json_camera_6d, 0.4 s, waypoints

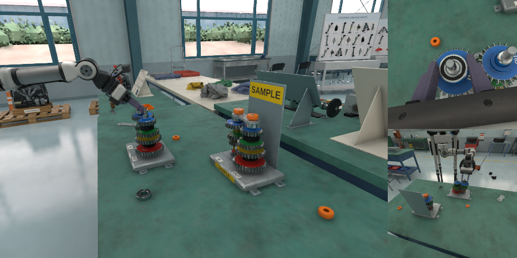R -201 -80 828, 69 54 49, 39 30 -87, 41. Base. Camera 389, -3 -94 -35
{"arm": {"position": [-0.201, -0.080, 0.828], "rotation": [0.617, -0.787, 0.003, 0.387, 0.300, -0.872], "gripper": 0.041}, "base": [0.000, 0.000, 0.000]}

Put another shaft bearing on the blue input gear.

{"arm": {"position": [-0.200, -0.079, 0.828], "rotation": [0.624, -0.782, 0.008, 0.387, 0.300, -0.872], "gripper": 0.062}, "base": [0.000, 0.000, 0.000]}
